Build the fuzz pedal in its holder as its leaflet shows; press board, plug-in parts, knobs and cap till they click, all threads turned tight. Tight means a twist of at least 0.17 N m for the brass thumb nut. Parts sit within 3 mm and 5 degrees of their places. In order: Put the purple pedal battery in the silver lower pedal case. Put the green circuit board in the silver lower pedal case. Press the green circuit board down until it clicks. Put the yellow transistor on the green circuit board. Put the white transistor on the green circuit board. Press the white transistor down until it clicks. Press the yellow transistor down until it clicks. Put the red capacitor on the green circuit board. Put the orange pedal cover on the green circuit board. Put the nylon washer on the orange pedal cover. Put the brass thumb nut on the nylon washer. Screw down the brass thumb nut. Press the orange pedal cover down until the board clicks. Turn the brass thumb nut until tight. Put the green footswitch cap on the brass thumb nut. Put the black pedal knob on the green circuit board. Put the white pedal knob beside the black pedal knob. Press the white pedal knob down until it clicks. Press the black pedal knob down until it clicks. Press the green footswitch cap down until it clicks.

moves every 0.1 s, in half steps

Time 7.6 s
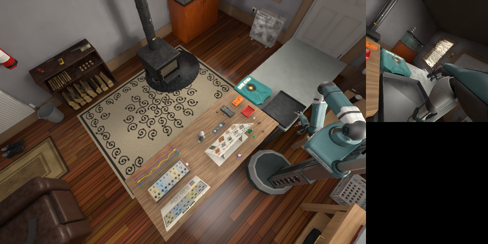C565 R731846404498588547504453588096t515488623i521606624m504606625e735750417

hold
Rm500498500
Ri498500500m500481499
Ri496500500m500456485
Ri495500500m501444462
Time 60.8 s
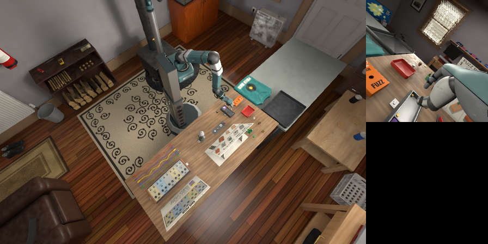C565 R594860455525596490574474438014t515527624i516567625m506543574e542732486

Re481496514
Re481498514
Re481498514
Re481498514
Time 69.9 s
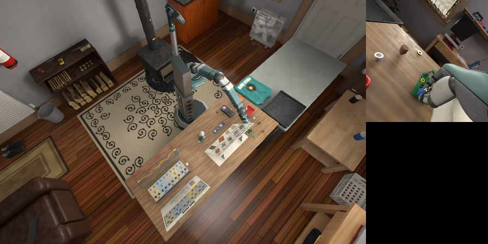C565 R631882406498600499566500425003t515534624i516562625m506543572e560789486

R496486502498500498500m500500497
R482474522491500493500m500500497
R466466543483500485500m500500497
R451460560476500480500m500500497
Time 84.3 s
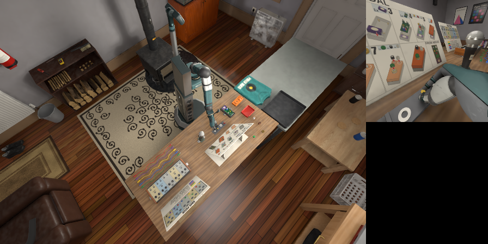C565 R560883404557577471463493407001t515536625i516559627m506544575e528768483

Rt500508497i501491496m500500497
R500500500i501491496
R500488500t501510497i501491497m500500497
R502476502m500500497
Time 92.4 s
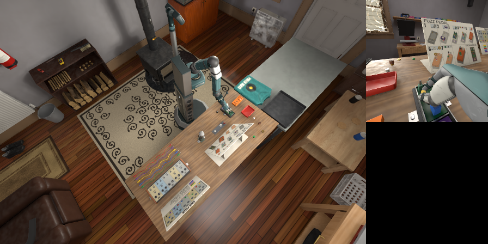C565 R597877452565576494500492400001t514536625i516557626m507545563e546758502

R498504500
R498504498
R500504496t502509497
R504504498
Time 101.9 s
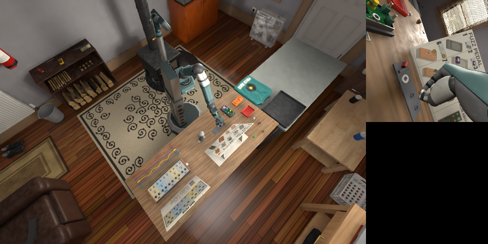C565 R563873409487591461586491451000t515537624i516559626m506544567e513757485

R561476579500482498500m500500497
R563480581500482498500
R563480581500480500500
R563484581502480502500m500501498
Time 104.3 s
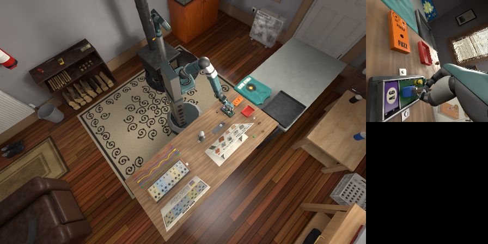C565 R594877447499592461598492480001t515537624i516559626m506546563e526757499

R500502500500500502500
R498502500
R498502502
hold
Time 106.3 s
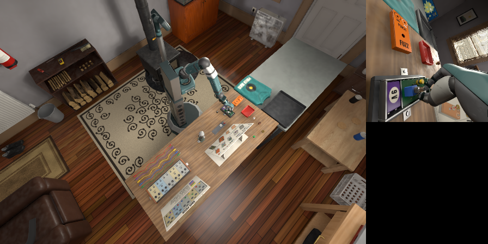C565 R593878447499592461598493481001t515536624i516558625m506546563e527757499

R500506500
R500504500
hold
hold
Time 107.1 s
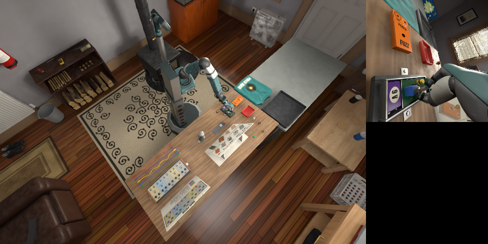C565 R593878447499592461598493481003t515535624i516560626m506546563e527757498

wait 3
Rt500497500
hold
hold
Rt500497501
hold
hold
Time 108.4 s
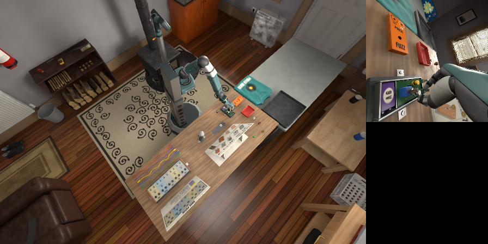C565 R593873447499592461598493481009t515530625i515562625m506546563e524754500

R500478500m500498506
Rm500499504
Rm500499506
Rm500500505
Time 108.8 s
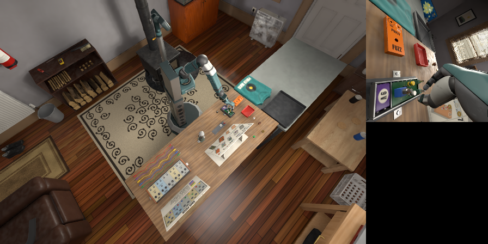C565 R593870447499592461598493481007t515531625i515563625m506544569e523753502

Rm500500502
Rt514506499i500509502m500500502
Rt538522491i500537499m499508531
Rt549540477i506566485m497549554
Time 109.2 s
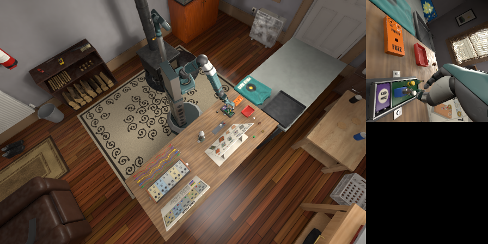C565 R593870447499592461598493481006t530537624i515574627m506543578e523753502

Rt537553462i507564475m497595538
Rt506555456i509542476m499597505
Rt494535470i507520483m500562482
Rt489517487i504506495m501521486
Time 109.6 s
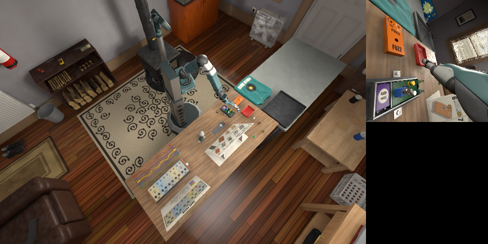C565 R593870447499592461598493481028t564598578i524638602m504642612e523753502

Rt495501500i499494506m500502498
Rt495488509i492462525m499458517
Rt488473513i491429527m500412501
Rt478460508i495423516m502406466
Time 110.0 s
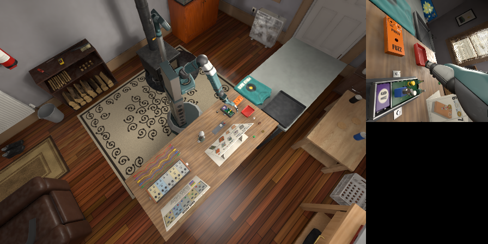C565 R593870447499592461598493481001t555590585i518608623m503604625e523753502

Rt467455496i499442502m503439454
Rt476468493i501471496
Rt484481496
Rt493493497i500495499m500499494
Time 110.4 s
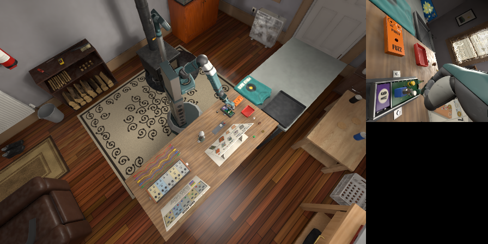C565 R593870447499592461598493481000t525547582i517552626m506544580e523753502

R500502500502502498500i500497499m500500495
R496506498509516489500t498498499i500497499
R492508497520530478500t499499499i500499500m500500498
R492510497524538470500
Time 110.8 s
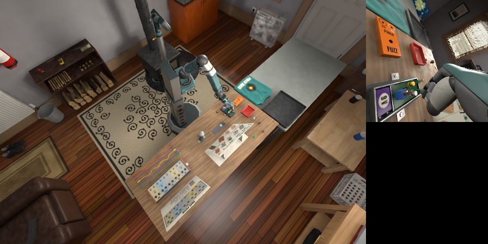C565 R593871447502595468594487469000t521544581i517547624m506544575e522753501

R490510497521538466500
R488512497519536464500
R490512497517532466500
R494514499510520479500
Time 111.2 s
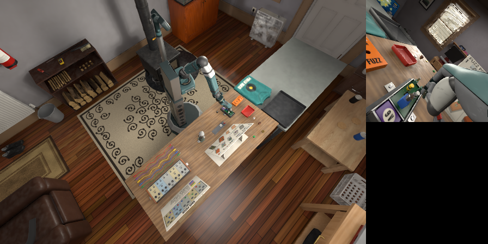C565 R591872447520596480577472442000t521544580i517548624m506543575e523754499

R496512500
R498508500
R500504500500500500500
hold
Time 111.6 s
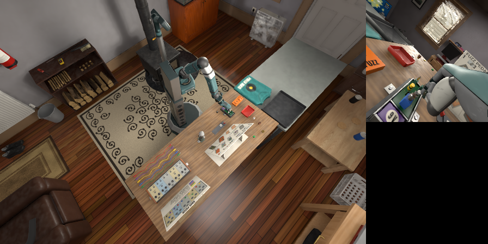C565 R591874447523596481574471439000t521544580i517548624m506543575e524755498

hold
R500506500
R500512500
R500514500
R500512500
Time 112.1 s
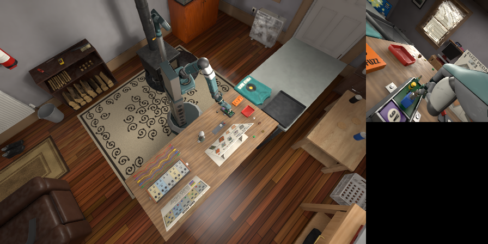C565 R591876447523596481574471439000t521544580i517548624m506543575e525756497

R500512500
R500516500
R500520500
R498524500
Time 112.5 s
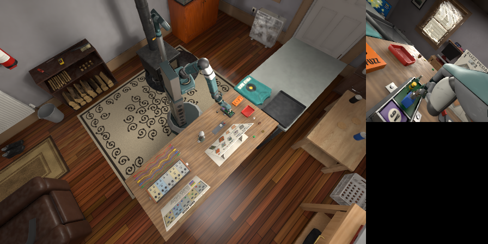C565 R591876447523595481574470440000t521544580i517547624m506543574e525757496

hold
hold
R500502500
R502486502503498506500
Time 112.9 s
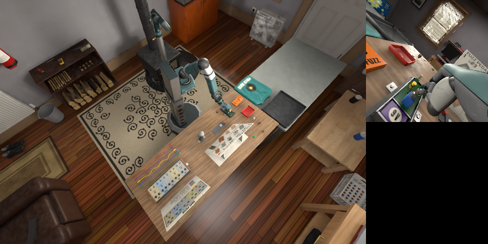C565 R591876448523595481574470439000t521544580i517548625m506543574e525757497

R512482505507496511500
R521488512513496517500
R527494516518494521500
R527498516516494521500
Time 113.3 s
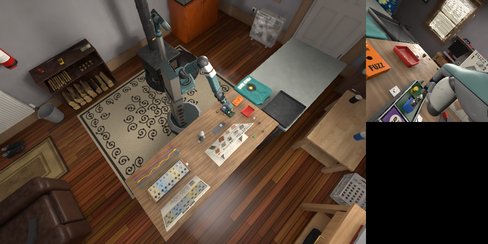C565 R595873450512599490578484440000t521544580i517548625m506543574e524754500

R517502511509496513500
R506506503
R502506502
hold
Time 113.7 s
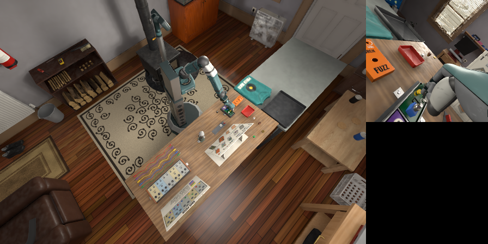C565 R597874451507600494580491441000t521544580i517548625m506543574e525755500

hold
R500502500
hold
R500506500502502500500
R500510500
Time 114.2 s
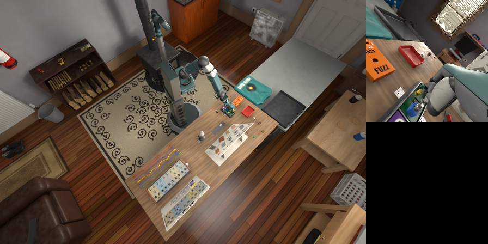C565 R597874452507600495580492440000t521544580i517548625m506543574e525755500

R502512498
R500512498
R500514500
R498516502
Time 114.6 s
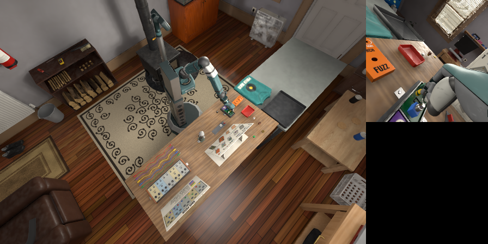C565 R597875451507600495580491440000t521544580i517547624m506543574e526756499

R498520502
R498522502
R498522502
hold
hold
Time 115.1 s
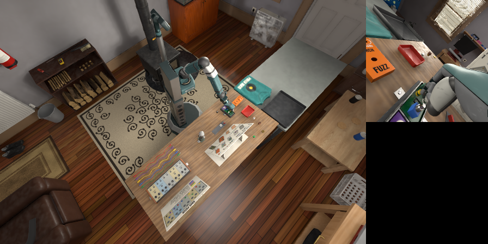C565 R597876451508600494580490440000t521544580i518546624m506543574e526756499

R496498502i500503501
R496474502
R500450500
R498446500
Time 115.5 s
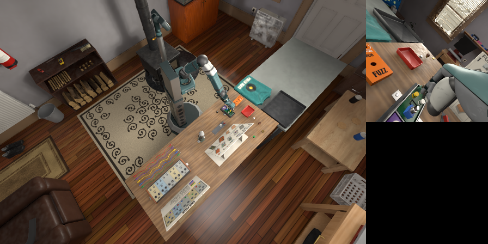C565 R597868452507600495580491440000t521544580i518548625m506543574e523753502

R500468500
Ri500499500
hold
hold
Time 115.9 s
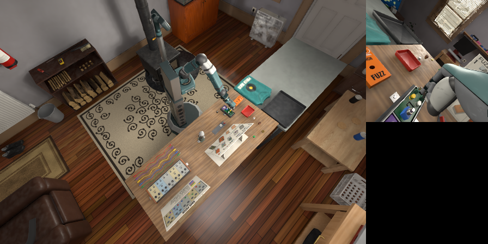C565 R597866451507600495580492440000t521544580i518548625m506543574e521751503

Ri499500500
R500502500t499500508i498509503
Rt497492529i497528504
Rt496468543i498544503
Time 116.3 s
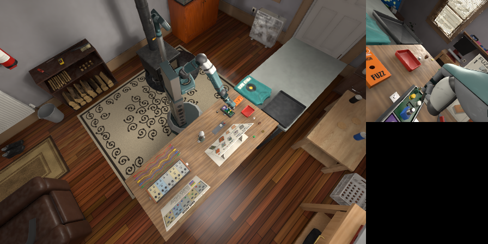C565 R597866451507600495580492440000t520542598i515562628m506543574e521751503

Rt495449535i499544499
Rt497453517i501537495
Rt498470500i500521495
Rt499487497
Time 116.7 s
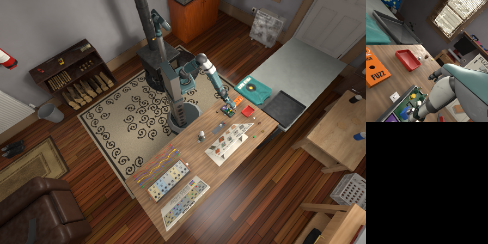C565 R597866451507600495580492440067t516492624i515604624m506543574e521751503

Ri500503499
hold
R500502498t500512501i500492501
R495500492496498500500t500517501i500488501
R491500487492494501500t500516501i500486501
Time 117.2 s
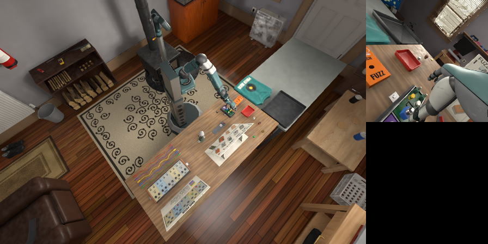C565 R596866451507600494580491441058t515498624i515597625m506543574e521751503

R488500481488492501500t500513500i500488500
R486500475484490503500t500514500i500488500
R484502471484490505500t500514500i500488500
R481504469484490505500t500512500i500488500
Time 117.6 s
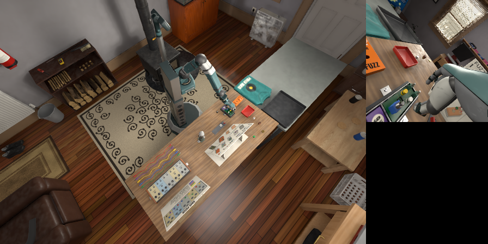C565 R594865446506599485584487447037t515512624i515584625m506543574e520751502

R481506467483488508500t500510500i500488500
R481508467485488509500t500508500i500488500
R481510467487490511500t500498500i500498500
R481512467487488513500t500504499i500494499m500500498
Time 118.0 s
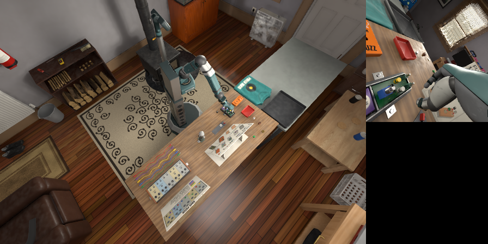C565 R589866438501596473589487457018t515523624i515569626m506543574e519752499

R481514467487488513500t500499500i500499500m500501500
R483514467487488513500t500505499i500494499m500500499
R483516467487488513500t500503500i500499500m500500501
R481516469487488511500i500497500
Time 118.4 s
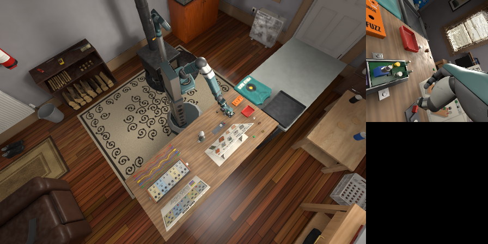C565 R586869431494593464594493466015t515525624i516566625m506544573e520754495

R484518471487490511500t501505499i501495499m500500498
R484518473487490509500t500500501i500499500m500500501
R484520475489490509500t500504499i500496499m500500499
R486518479489492509500t500498501i499503501m500500502
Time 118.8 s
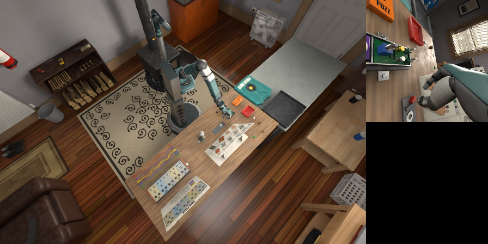C565 R582872425490588454596497474011t515528624i516564625m506543573e521757492

R488518481489492507500
R491516483488492505500m500500501
R491514485490494505500t500499500
R491512487492496505500
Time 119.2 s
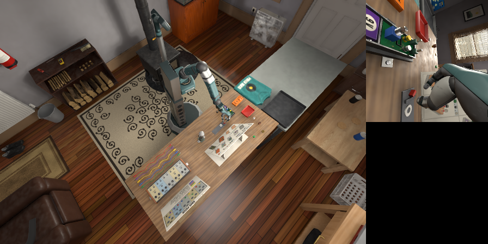C565 R580875421489584447598499480013t515527624i515566626m506543574e521759489

hold
hold
hold
R502516500502502500500
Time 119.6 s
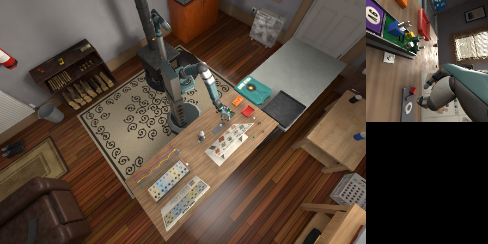C565 R579876420489583445598500481013t515527624i515566626m506543574e521759489

R502530498
R502528498502502500500
R502520500
R500516502
